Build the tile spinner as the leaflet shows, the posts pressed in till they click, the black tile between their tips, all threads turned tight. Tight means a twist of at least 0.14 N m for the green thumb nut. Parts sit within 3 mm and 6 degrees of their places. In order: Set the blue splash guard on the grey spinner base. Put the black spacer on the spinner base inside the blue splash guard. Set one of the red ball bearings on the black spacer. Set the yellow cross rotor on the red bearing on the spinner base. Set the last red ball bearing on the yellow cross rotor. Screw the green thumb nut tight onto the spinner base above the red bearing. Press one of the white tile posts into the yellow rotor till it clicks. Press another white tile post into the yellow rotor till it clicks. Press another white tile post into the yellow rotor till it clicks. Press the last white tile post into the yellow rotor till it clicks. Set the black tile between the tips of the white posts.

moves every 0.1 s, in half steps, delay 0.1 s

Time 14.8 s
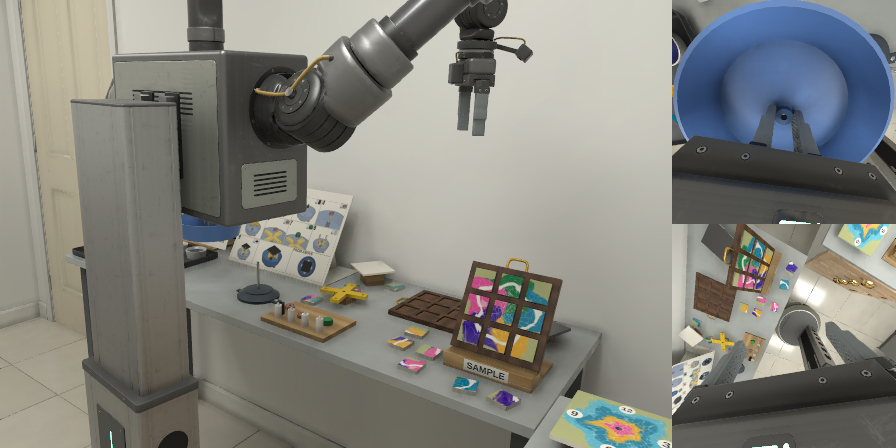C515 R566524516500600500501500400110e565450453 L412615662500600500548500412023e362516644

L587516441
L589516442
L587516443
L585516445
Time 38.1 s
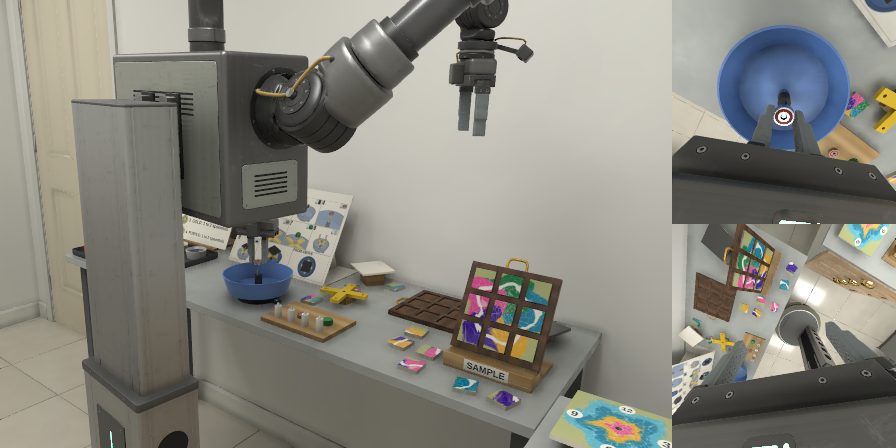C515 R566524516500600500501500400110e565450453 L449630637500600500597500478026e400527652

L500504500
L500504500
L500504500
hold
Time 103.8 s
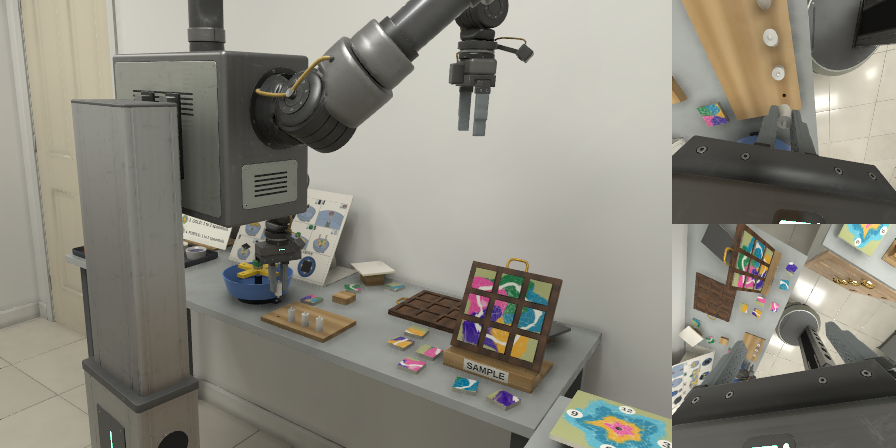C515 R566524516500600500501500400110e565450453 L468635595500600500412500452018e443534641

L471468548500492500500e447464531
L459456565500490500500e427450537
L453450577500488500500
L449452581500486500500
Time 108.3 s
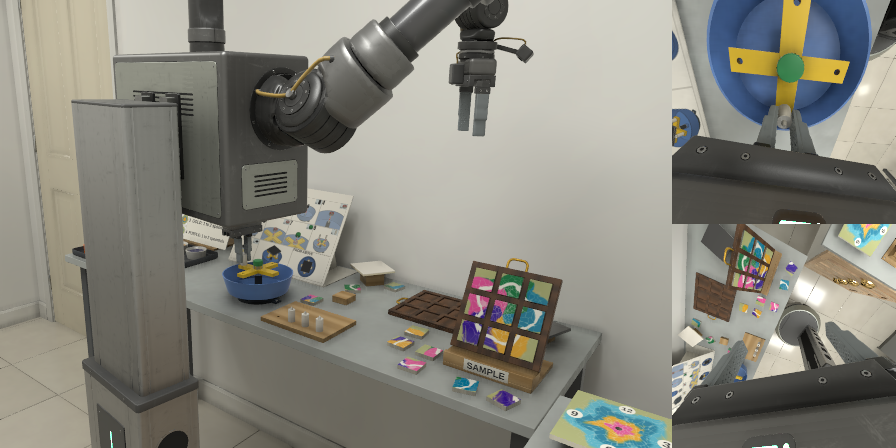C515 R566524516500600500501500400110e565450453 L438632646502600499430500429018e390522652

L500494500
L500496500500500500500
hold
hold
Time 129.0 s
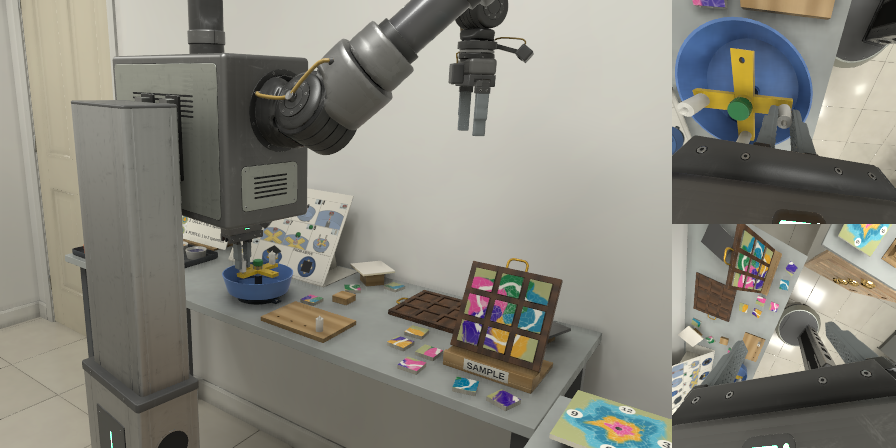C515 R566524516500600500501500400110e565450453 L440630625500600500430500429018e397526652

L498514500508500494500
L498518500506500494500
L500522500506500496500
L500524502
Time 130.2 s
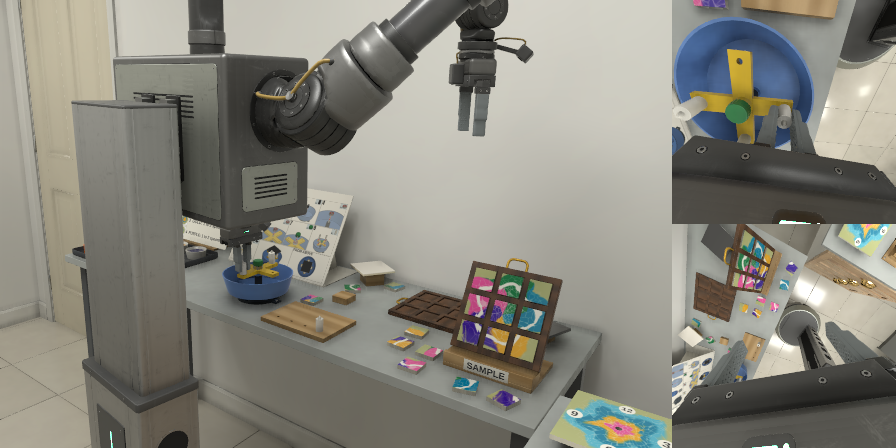C515 R566524516500600500501500400110e565450453 L440631625501600501430502429018e396528652

hold
hold
L500496500502500498517
hold
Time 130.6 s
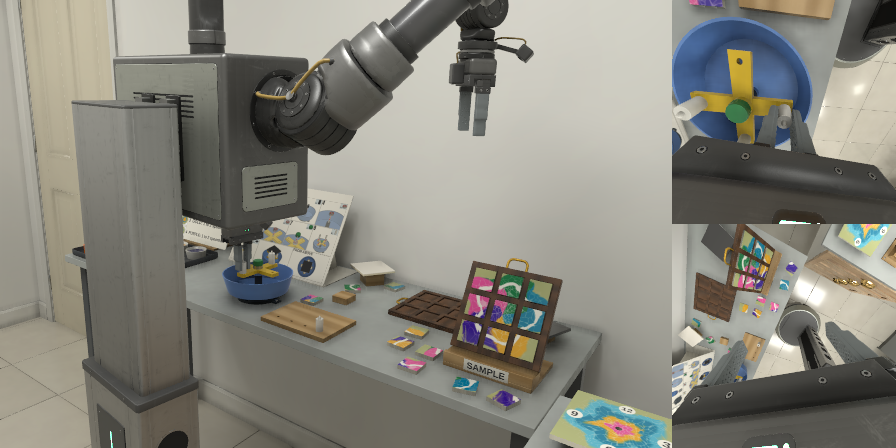C515 R566524516500600500501500400110e565450453 L440631625499600499430499429018e397527652

hold
hold
L500498500
L500482500
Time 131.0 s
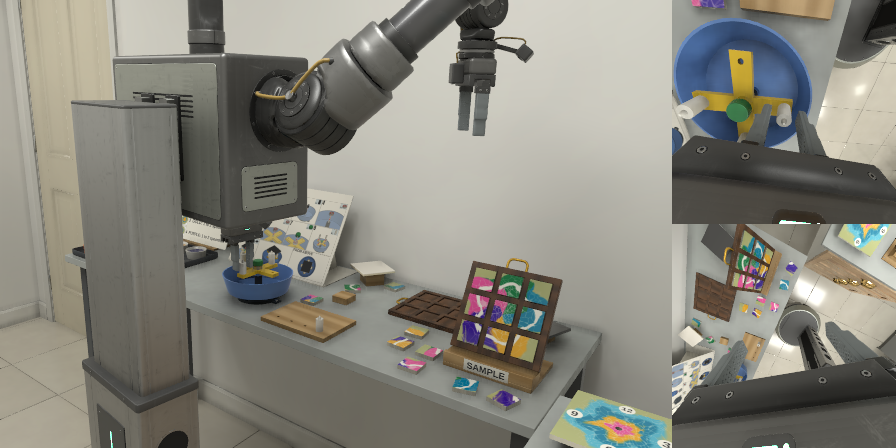C515 R566524516500600500501500400110e565450453 L440630625500600500430500429035e396527652

L502464500
L510448490e514464504
L524442478e534458505
L547456457
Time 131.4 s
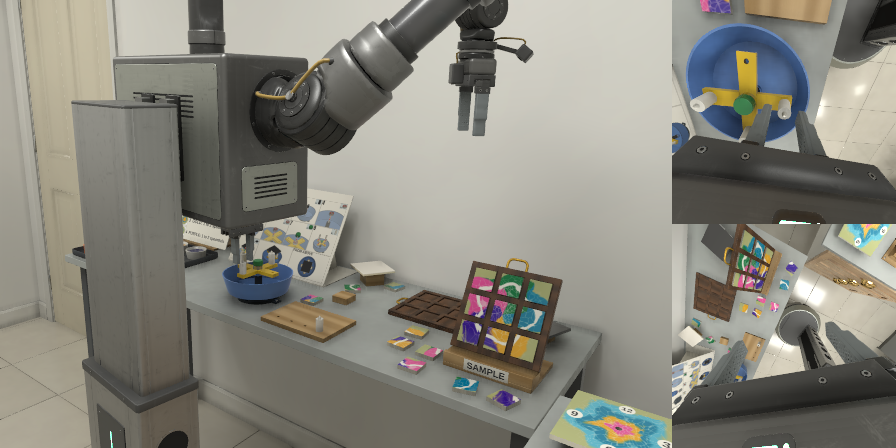C515 R566524516500600500501500400110e565451453 L441624625501600500430500429035e397522652

L571478437
L581500425
L585510423
L583518423
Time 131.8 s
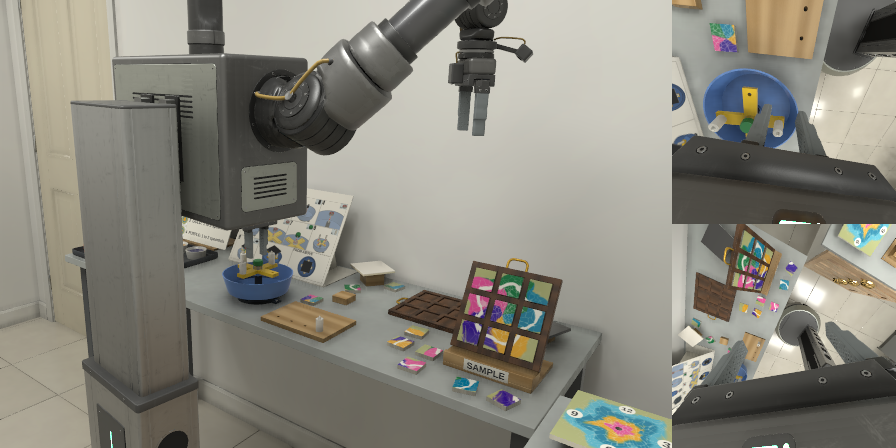C515 R566524516500600500501500400110e565450453 L454618613500600500430500429035e417520652

L581524425e625526456
L581534425e617530450
L579540427
L579542427
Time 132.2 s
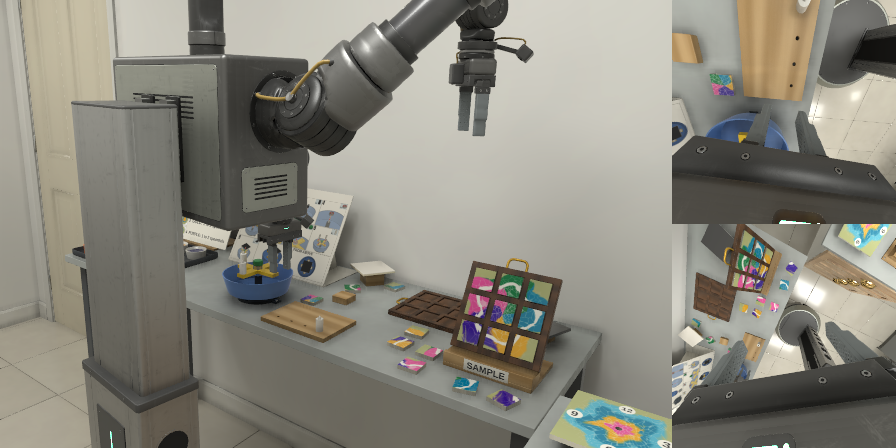C515 R566524516500600500501500400110e565451453 L471623597500600500430500429035e443526643

L579544429
L575544431
L569542435
L553532451
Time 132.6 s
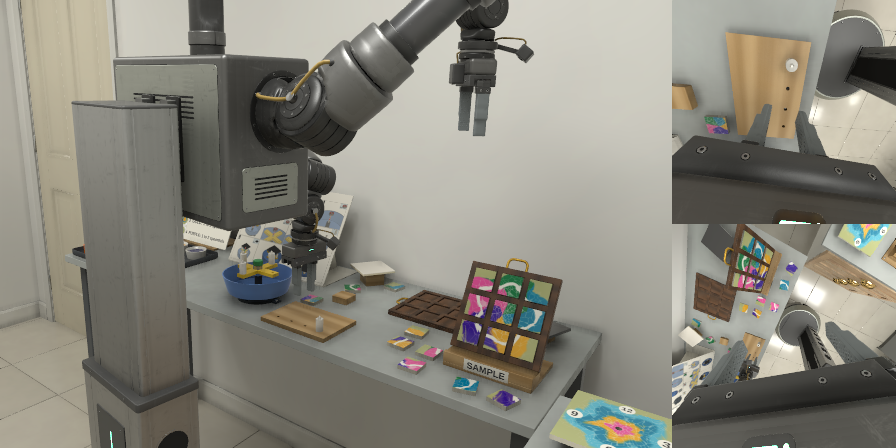C515 R566524516500600500501500400110e565451453 L487633582500600500430500429035e462535629

L537522467
L520512482
hold
hold
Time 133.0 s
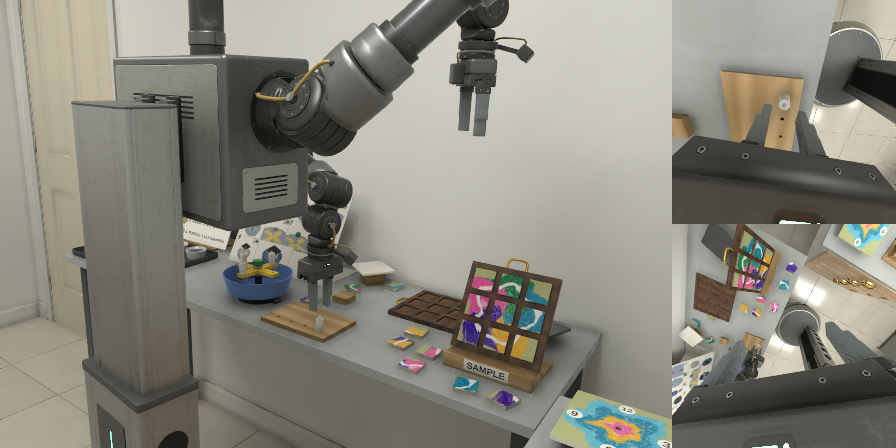C515 R566524516500600500501500400110e565451453 L496638574500600500430500429035e469540620

hold
hold
hold
hold
L498516502
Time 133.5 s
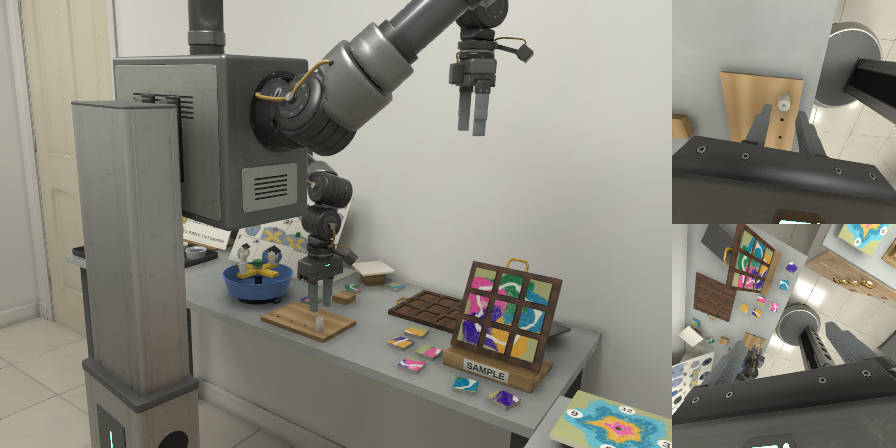C515 R566524516500600500501500400110e565451453 L496638574500600500430500429035e469540620

L498534502
L498548500
L500548500
L498540500
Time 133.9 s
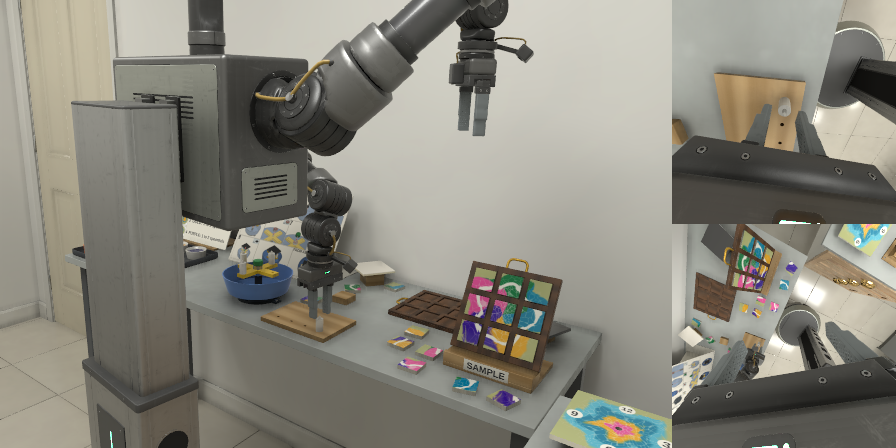C515 R566524516500600500501500400110e565451453 L496644574500600500430500429035e468545619

L500528500
L500514500
hold
hold
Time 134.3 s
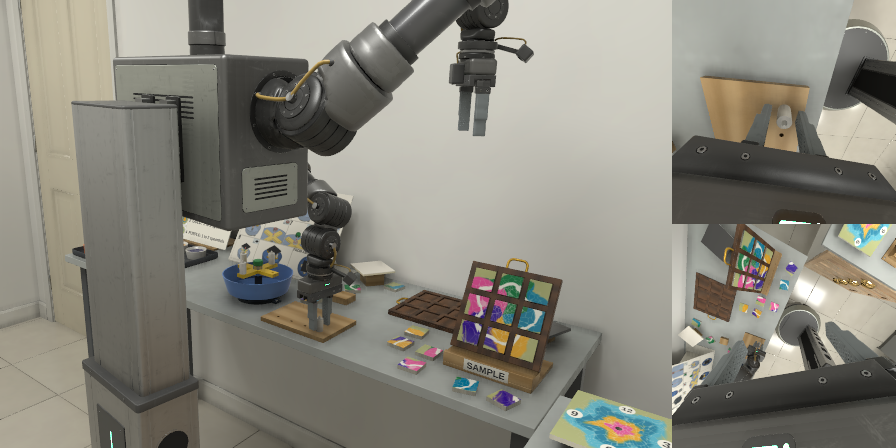C515 R566524516500600500501500400110e565451453 L496650574500600500430500429035e467549618

L498500500500502500465
hold
hold
hold
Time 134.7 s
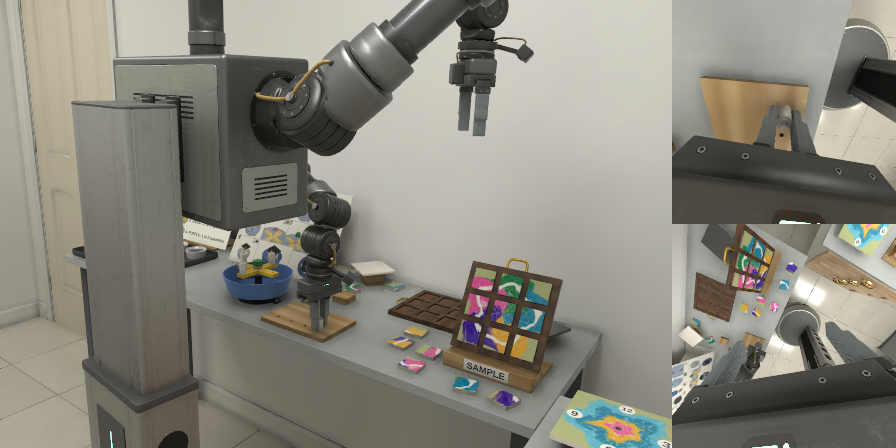C515 R566524516500600500501500400110e565451453 L496650574500600500429500429018e467549618

L500496500
L500484500
L500470500
L500452500
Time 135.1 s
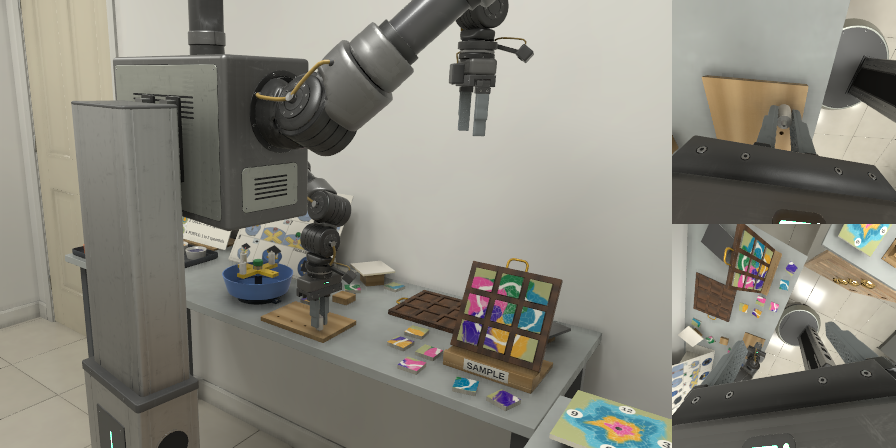C515 R566524516500600500501500400110e565451453 L496648574500600500429500429018e467548618

L500440500
L500442500
L500456500
L500474500
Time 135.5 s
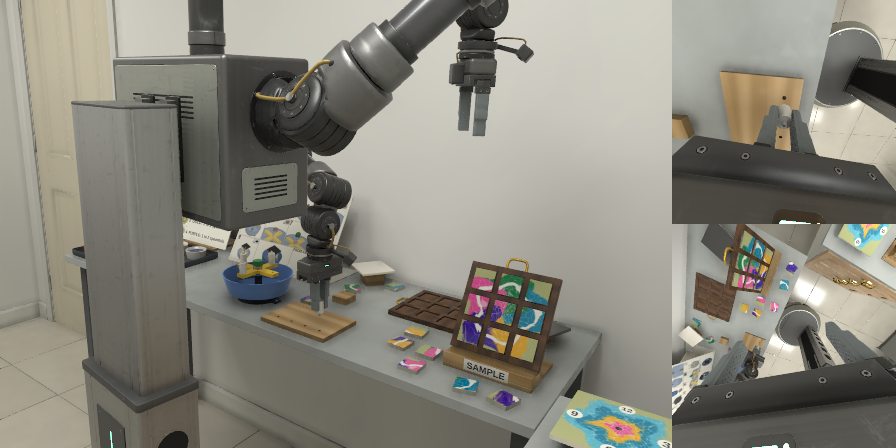C515 R566524516500600500501500400110e565451453 L496637574501600500429500429018e468541621

hold
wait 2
L500500498
hold
L500500496
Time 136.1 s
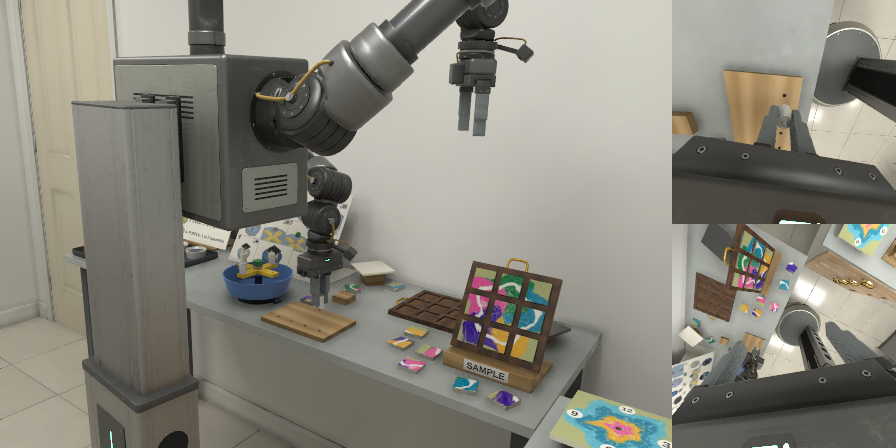C515 R566524516500600500501500400110e565451453 L496635574500600500429500429018e469539621

hold
hold
hold
L492492514500498500500e494484512
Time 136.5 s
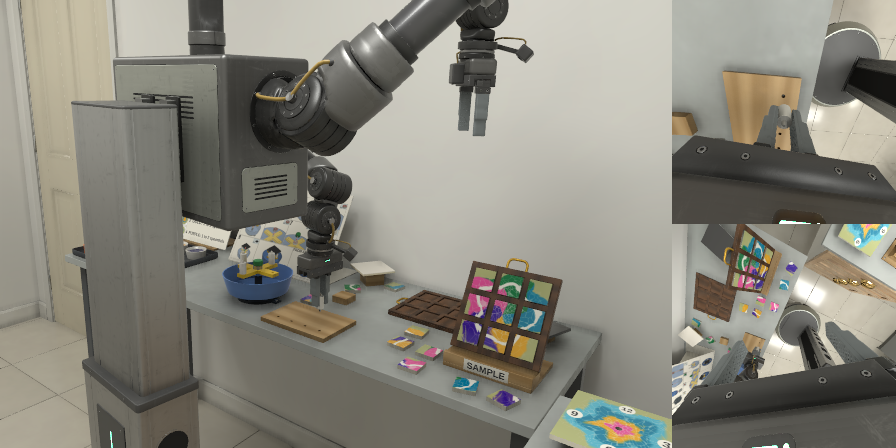C515 R566524516500600500501500400110e565451453 L496635573500600500429500429018e469539621

L481480532500496500500e480476528
L465466555500494500500
L453456571500492500500
L445452583498490500500
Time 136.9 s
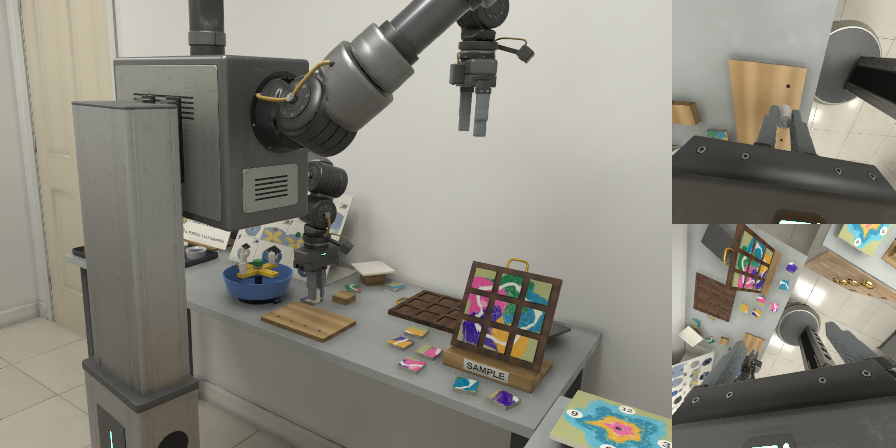C515 R567524516500600500501500400110e565451453 L492631579500600500431501427018e465534626

L443452587498490502500
L441454589500490502500
L442460591500490502500
L440474591500490500500
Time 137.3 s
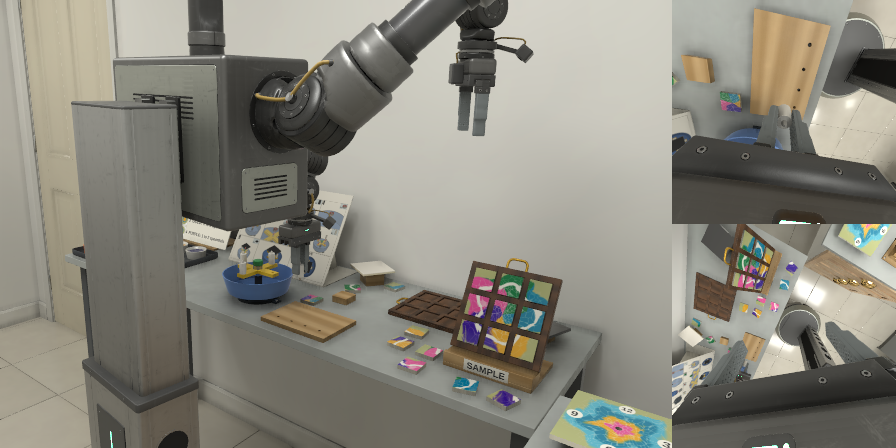C515 R566524516500600500501500400110e565451453 L481621598500600500437500423018e447525641

L438484595500490500500e395470542
L438494593502490500500
L443498587502490500500
L455502569500492500500
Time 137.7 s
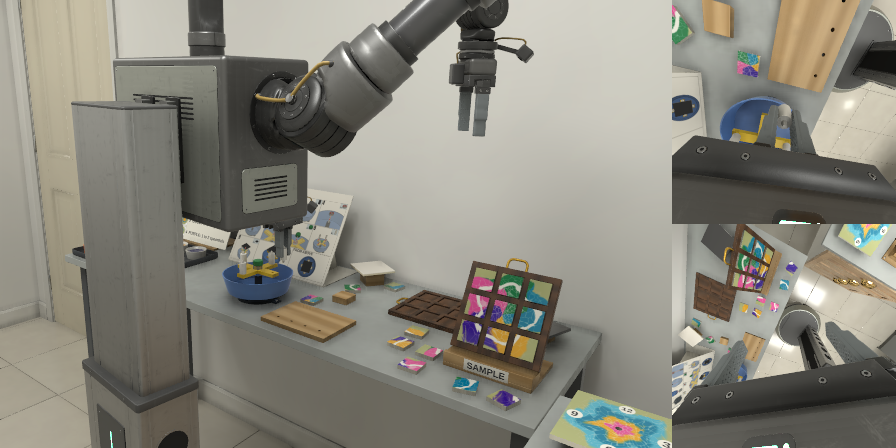C515 R566524516500600500501500400110e564451453 L468617617500600500442500418018e426519650

L471504546500496500500
L486502524
hold
hold
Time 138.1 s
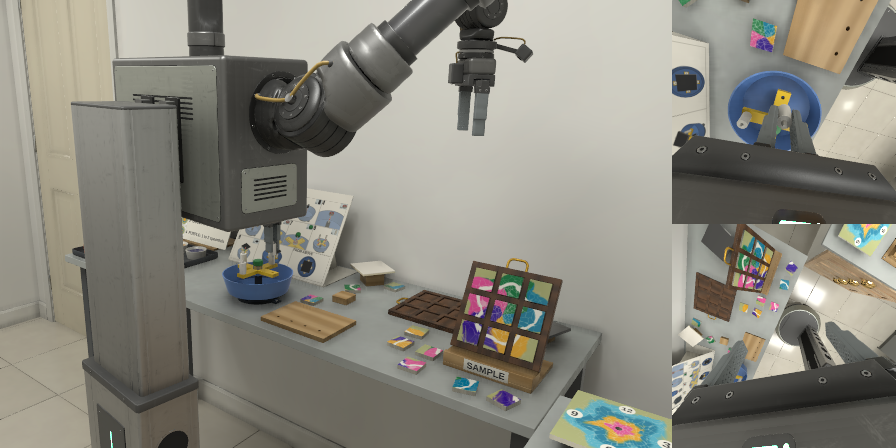C515 R566524516500600500501500400110e564451453 L461618628500600500445500416018e414519652

hold
hold
L500500500500498500500
hold
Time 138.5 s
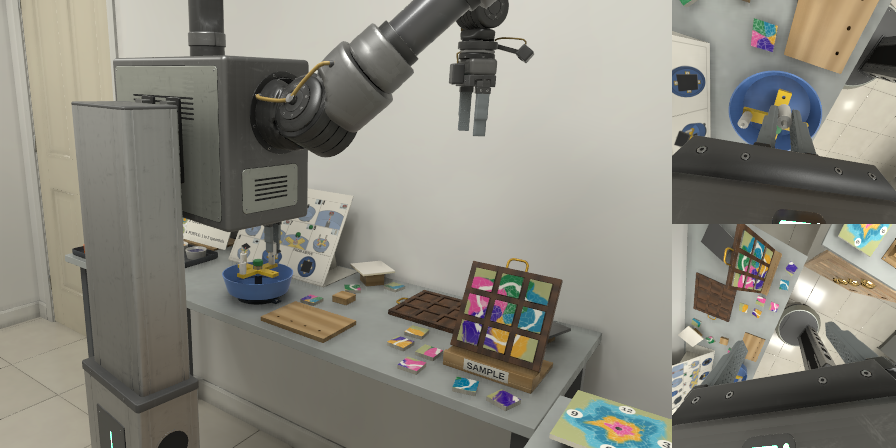C515 R566524516500600500501500400110e564451453 L461618628500600500445500416018e414519652

hold
hold
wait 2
L498500500
hold
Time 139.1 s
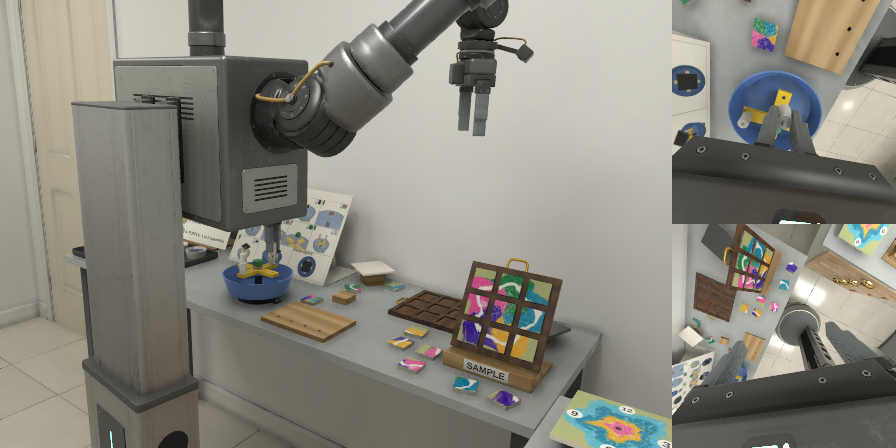C515 R566524516500600500501500400110e564451453 L461618628500600500446500416018e414519652

L500508500
L500526500
L500542500
L498546500
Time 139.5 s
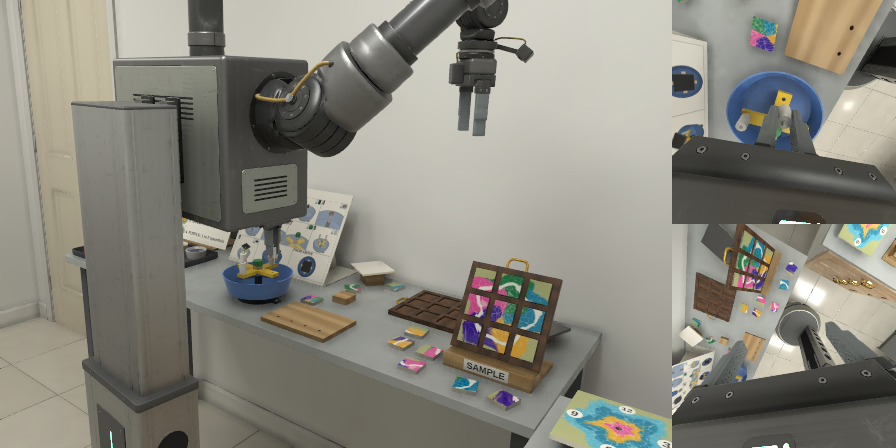C515 R566524516500600500501500400110e564451453 L461621628500600500446500416018e414520652

L498540500
L498528500
L500518500
L500514500
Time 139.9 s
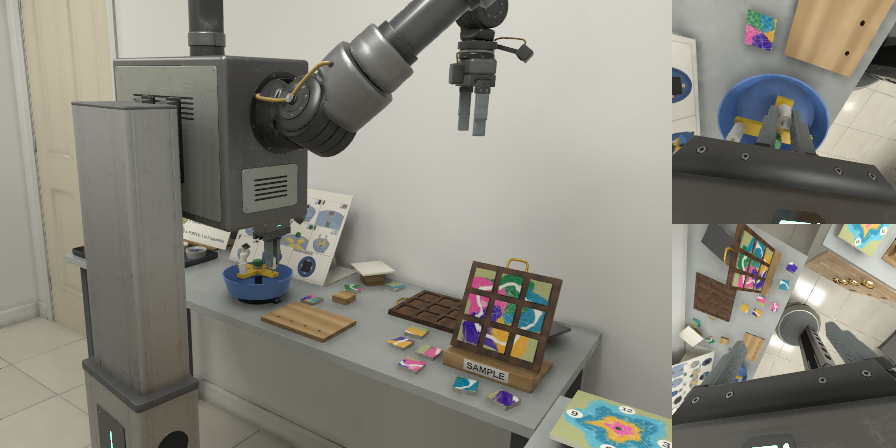C515 R566524516500600500501500400110e564451453 L461629628500600500446500416018e415526651

L500514500502500502500
L502514498504500506500
L502514498506500508500
L502516500506500508500
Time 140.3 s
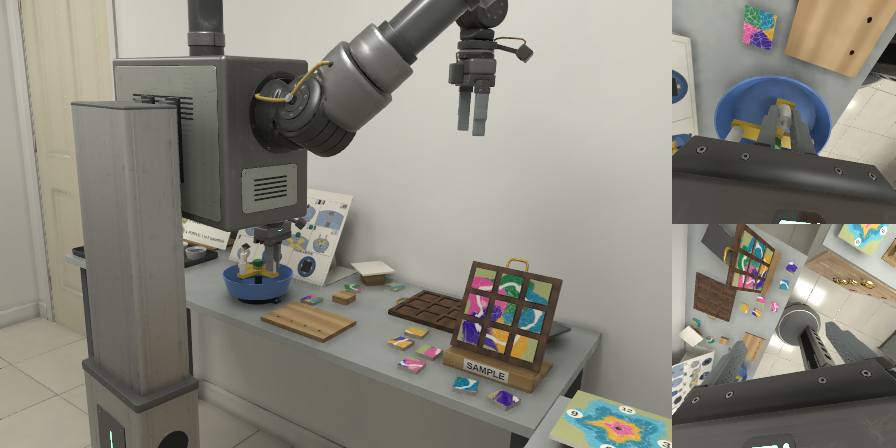C515 R566524516500600500501500400110e564451453 L461632628498600502446500416018e417528651

L500518500504500506500
L498522500502500504500
L498524500
hold
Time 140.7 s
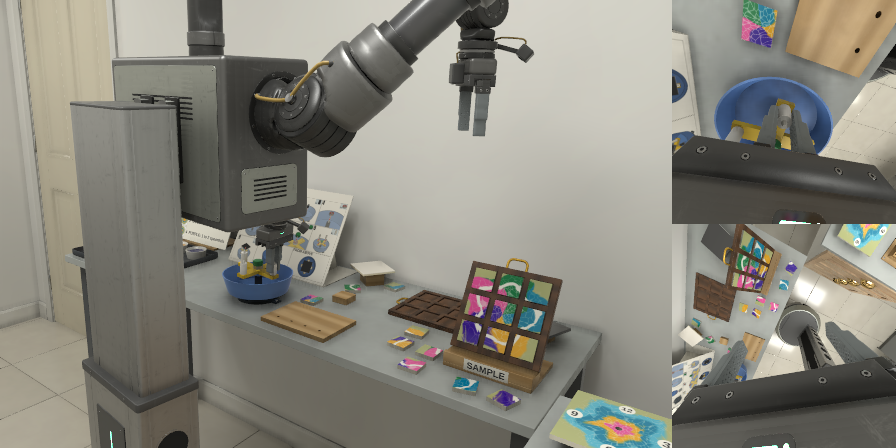C515 R566524515500600500501500400110e565451453 L461632628494600506446501416018e422529650

L498516502
L498504500496500496500
L500496500494500492500
L500492500492500490500e468490507
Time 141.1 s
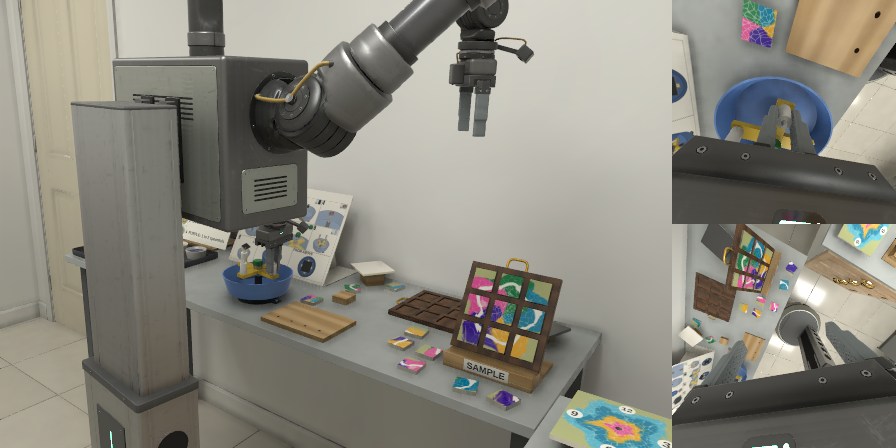C515 R566524516500600500501500400110e565451453 L461632628495600504446501416018e421529650

L500492500492500490500e470486507
L500492500e480490504
L500492498e492496502
hold
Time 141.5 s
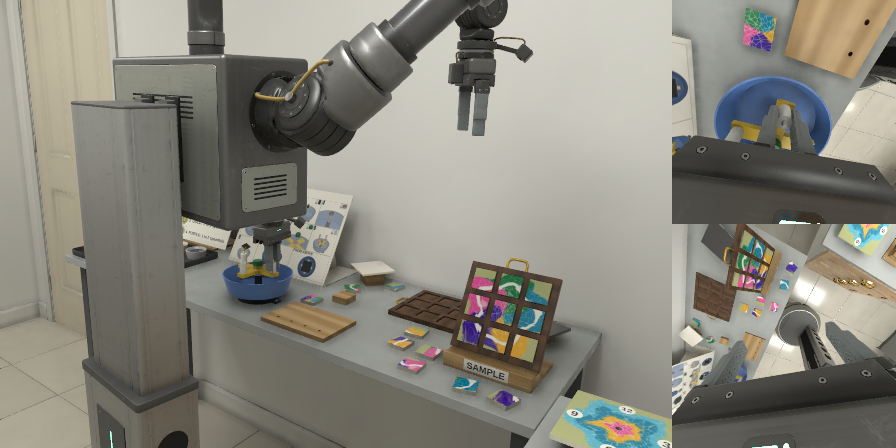C515 R566524516500600500501500400110e565451453 L461631628501600500446500416018e416527651

hold
hold
hold
L500496500500500502517
hold
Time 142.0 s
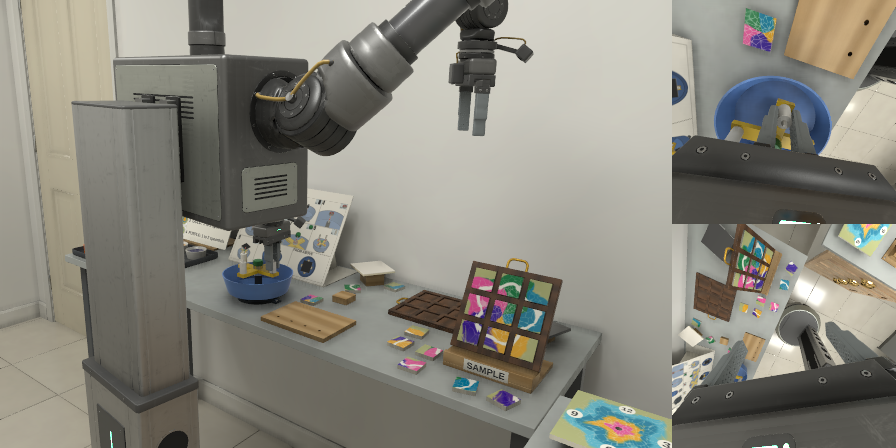C515 R566524516500600500501500400110e565451453 L461631628501600500446500416018e415528651

hold
L500498498
hold
hold
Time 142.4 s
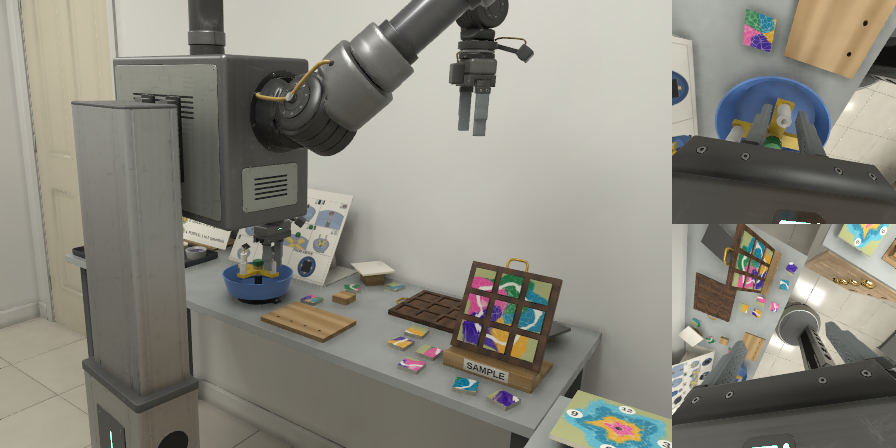C515 R566524516500600500501500400110e565451453 L461630628500600499446500416035e416527651

L498494500
L498478500
L496458500
L490442500
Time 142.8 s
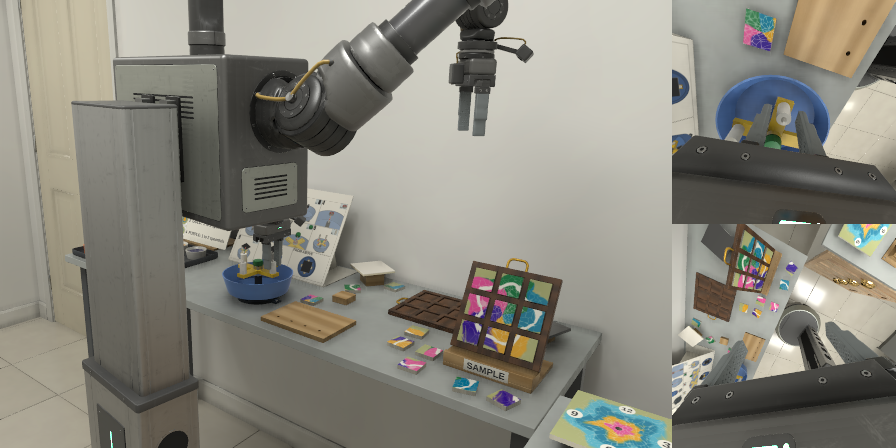C515 R566524516500600500501500400110e565451453 L461629628500600500446499416035e415526651

L474442500
L448456503
L426474503500500500500
L414488505
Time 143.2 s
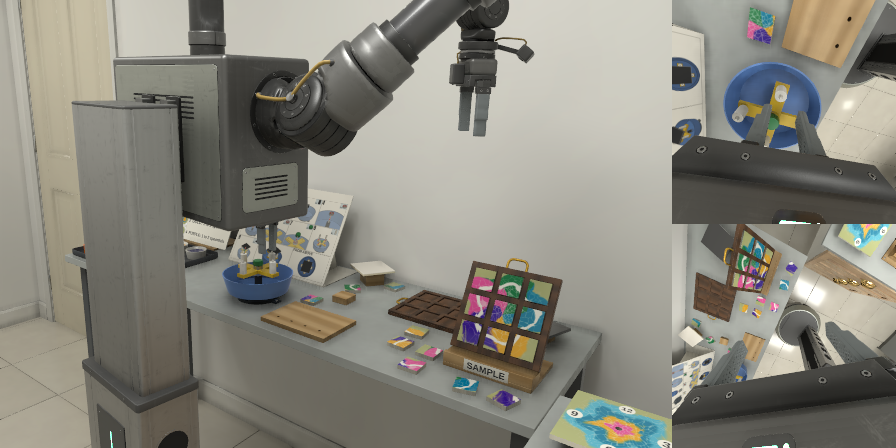C515 R567524516500600500501500400110e565451453 L456618628500600500446500416035e408519653

L418496505
L438500503
L462500501
L484500500
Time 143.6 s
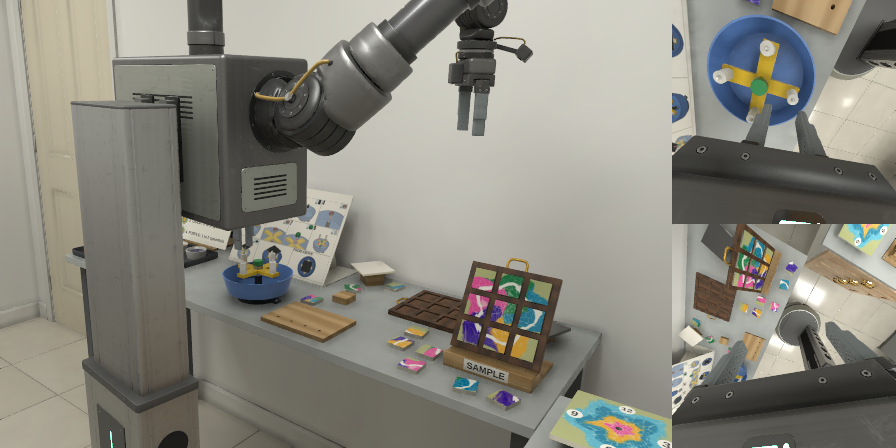C515 R566524516500600500501500400110e565451453 L439616629500600500446500416035e391518652

hold
hold
hold
hold
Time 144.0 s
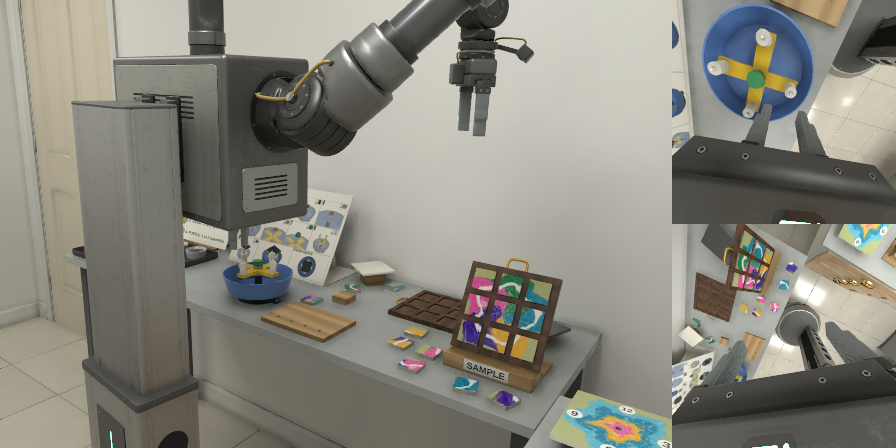C515 R566524516500600500501500400110e565451453 L437616629500600500446500416035e389518652

hold
hold
L500500502
hold
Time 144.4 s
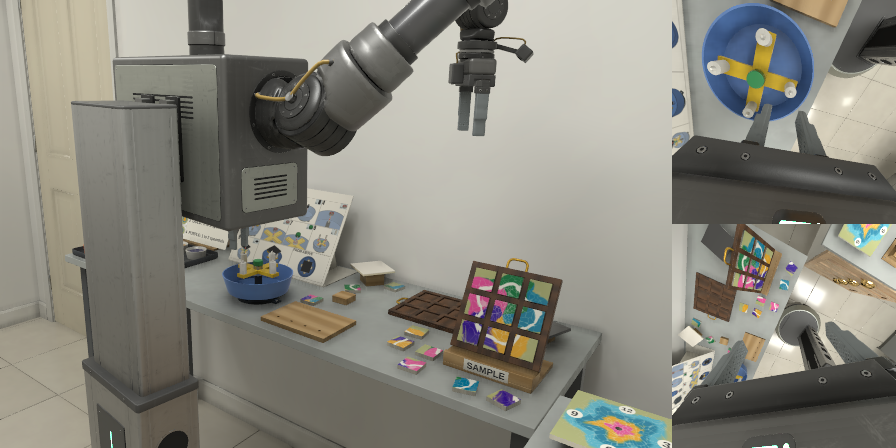C515 R566524516500600500501500400110e565451453 L437616629500600500446500416035e389518652

hold
hold
L500498500 B500500498
B500500493
B500500486
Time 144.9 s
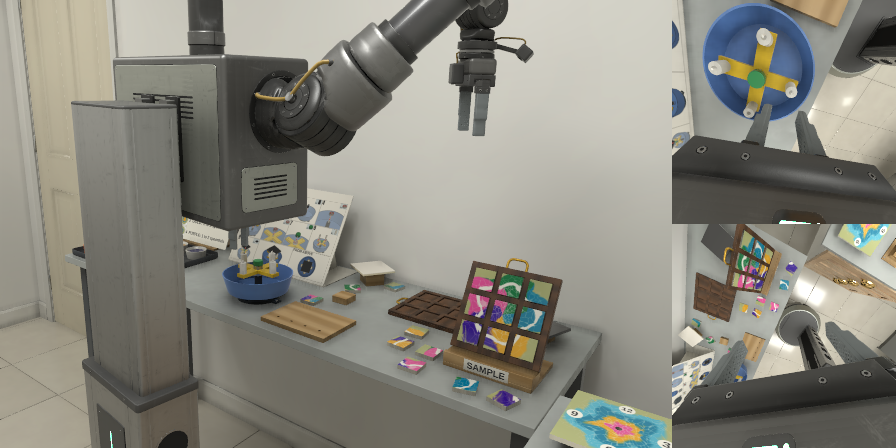C515 R566524515500600500500500400110e565451453 L438616629500600500446500416035e389518652

B500500477
R502500496 L502500498 B500500469
B500500462
L502500498 B500500455
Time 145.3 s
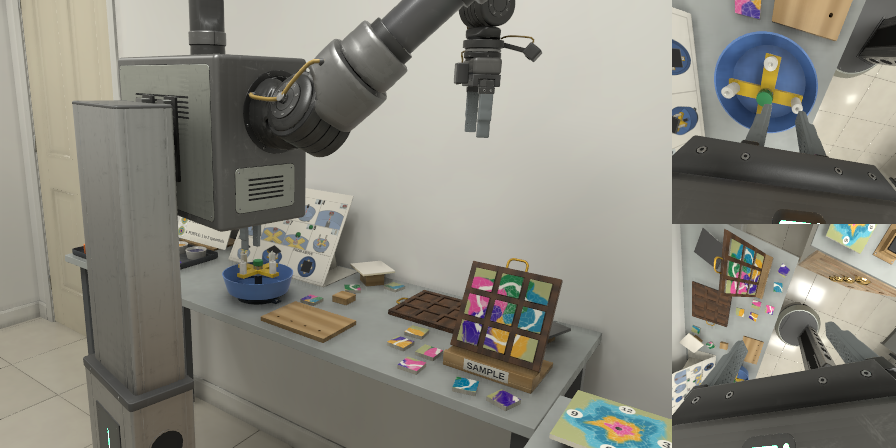C515 R567524506500600500493500400110e561451445 L448616629500600500440500420035e399518655

L502500500 B500500448
R500500498 B500500442
B500500436
B500500430
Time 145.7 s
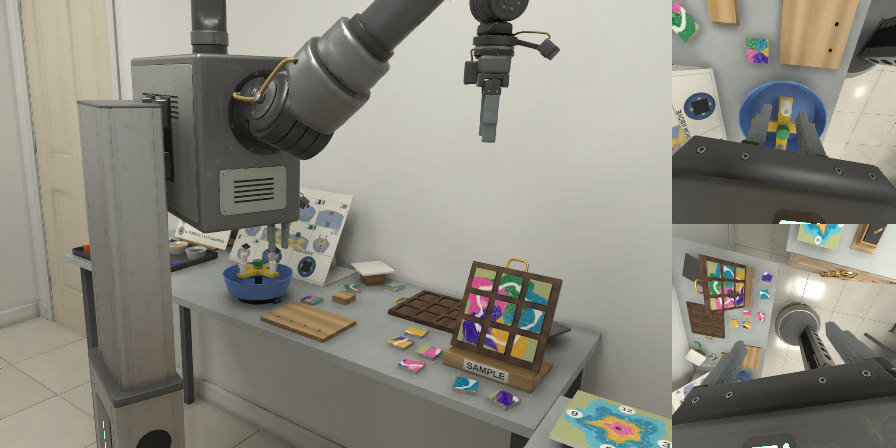C515 R566524485500600500477500403110e552451427 L468616626500600500428500431035e423518659

L502498498 B500500428
R500500498500502500500 B500500424
B500500421
L500500500500502500500 B500500417
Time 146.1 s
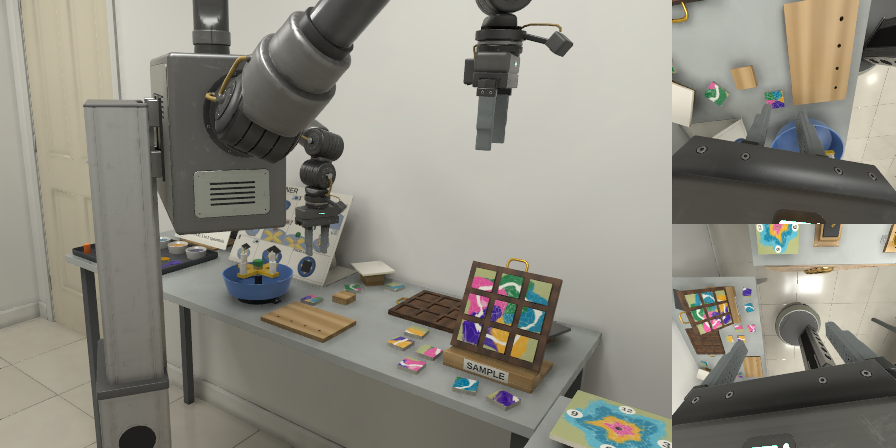C515 R560524456500600500455500410110e533451404 L495616616500600500414500449035e457518658

B500500415
R498500498 B500500416
B500500416
B500500417
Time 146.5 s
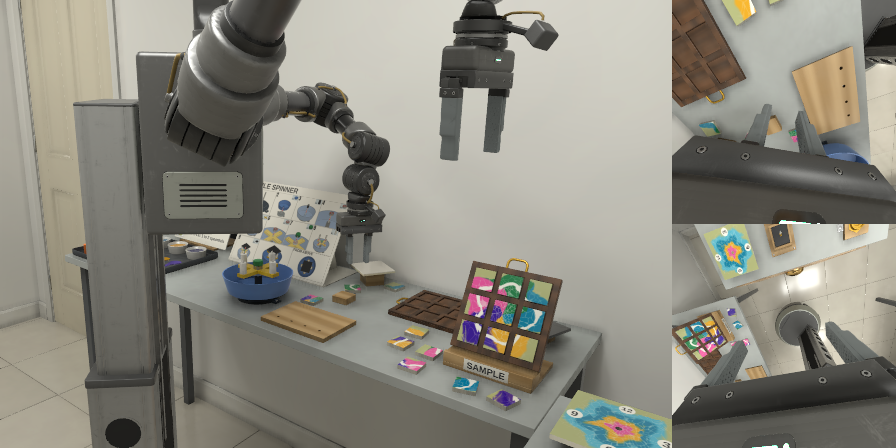C515 R545524427500600500434500425110e506451383 L523616597500600500404499473035e496518648

B500500419
B500500422
B500500426
B500500430
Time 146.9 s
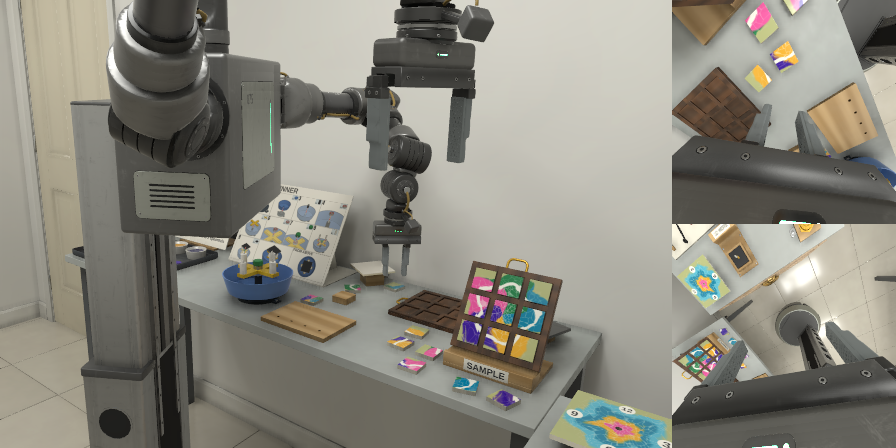C515 R524524403500600500418500442110e475451369 L543616574499600500400499496035e530518629

L498500502 B500500433
B500500440
R500498502 B500500445
B500500453
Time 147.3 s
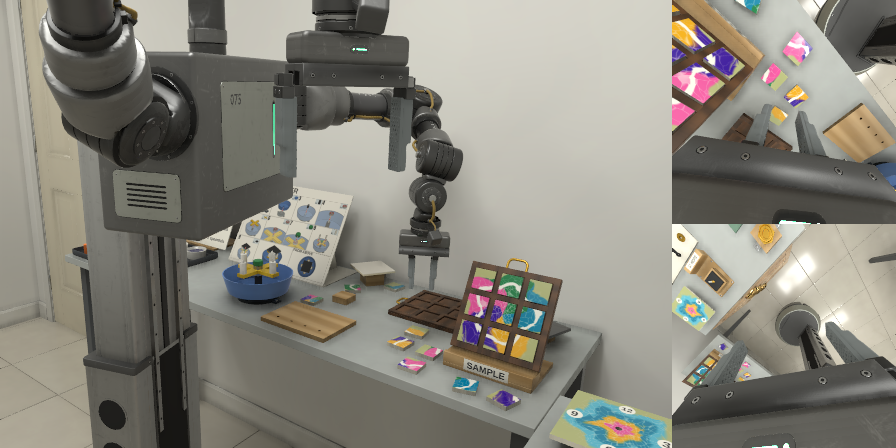C515 R503524388500600500409500459110e448451364 L555616552500600500401500516035e554518608

B500500459
R502500502 L500500502 B500500466
B500500474
B500500482
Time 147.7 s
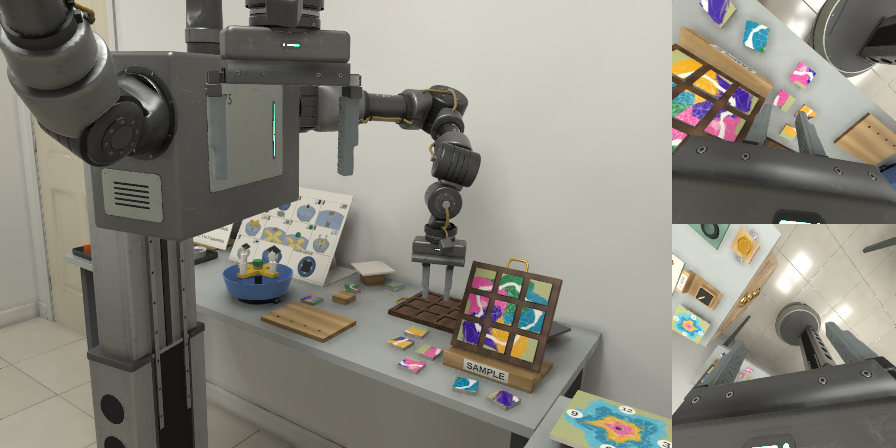C515 R490524381500600500405500470110e431451364 L560616538500600500404500527035e567518592

R502500502500498500500 L500500504500498500500 B500500490
B503500497
L500500502 B514500501
Le502494498 B530500501
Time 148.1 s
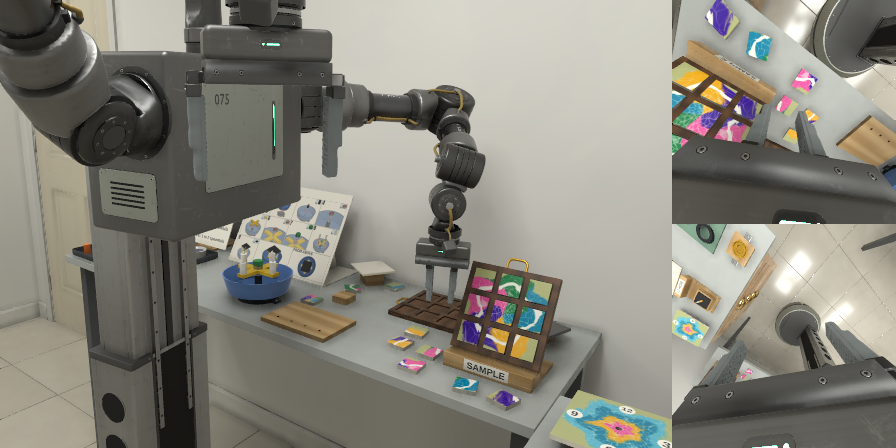C515 R488524380500600500404500472110e427451364 L562616535500600500404500529035e570518588

B544500501
B550500501
B550500501
B544500501
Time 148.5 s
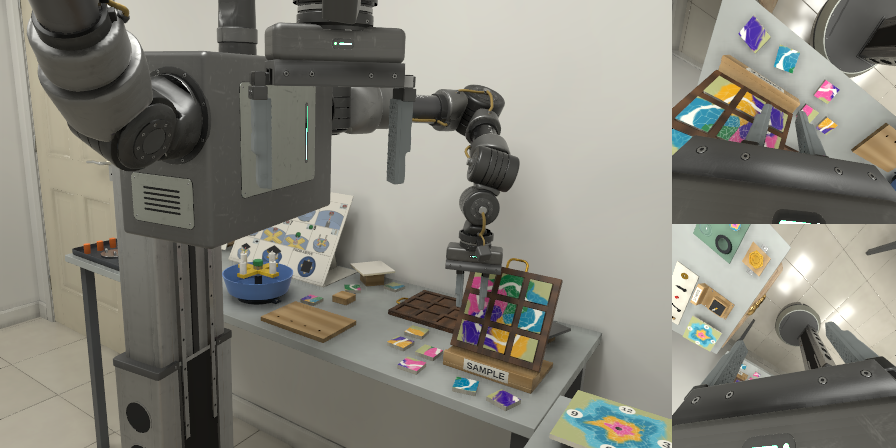C515 R506525371500600500404500472110e442451357 L579616526499600500404499529035e584517580

B530500501
B514500500
hold
hold
